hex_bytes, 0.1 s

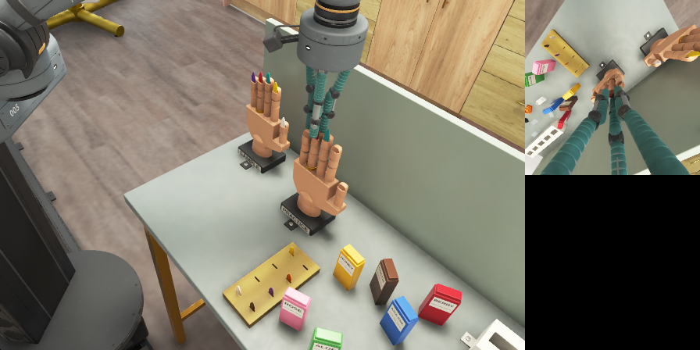R 116 442 567, 0 100 0, -65 0 76, 13. Base. Camera 682, 3 71 70, 100 -4 0

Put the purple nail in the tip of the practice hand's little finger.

8167EF795800800800E5F800800800
